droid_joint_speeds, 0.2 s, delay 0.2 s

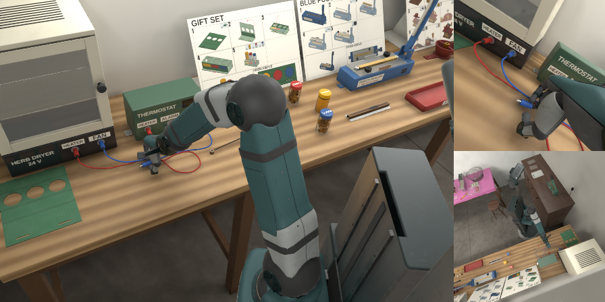R joints 48 21 121 -1 19, 430 -378 7, 19 9 -98, 44 -90 0, 15, tips 17 26 106, 17 67 107, 6 44 74. Torso joints 460. Base. Camera 208 396 858, 0 -71 -70, -100 -6 6

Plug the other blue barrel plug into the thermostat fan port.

[0.01, 0.08, -0.07, -0.01, -0.01, 0.85, 0.000, 0.000, 0.000, 0.000, 0.000, 0.000, 0.000, 0.000, 0.000, 0.000, 0.000, 0.000, 0.00]
